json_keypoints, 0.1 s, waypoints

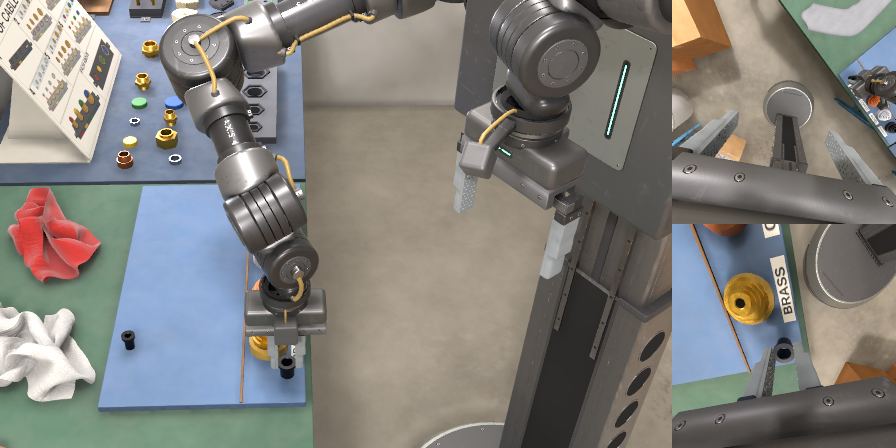R 441 -149 59, 0 0 -100, -83 55 0, 24. L 363 136 465, 0 0 -100, 0 -100 0, 110. Camera 895 547 1020, -47 -60 -65, -80 60 2
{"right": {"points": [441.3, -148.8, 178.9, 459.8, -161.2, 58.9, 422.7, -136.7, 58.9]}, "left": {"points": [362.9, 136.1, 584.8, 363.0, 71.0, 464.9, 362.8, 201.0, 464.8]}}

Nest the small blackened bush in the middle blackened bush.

{"right": {"points": [443.4, -162.1, 216.9, 457.6, -172.6, 96.9, 428.1, -153.1, 96.9]}, "left": {"points": [363.2, 136.6, 584.3, 363.8, 71.5, 464.3, 362.7, 201.5, 464.2]}}
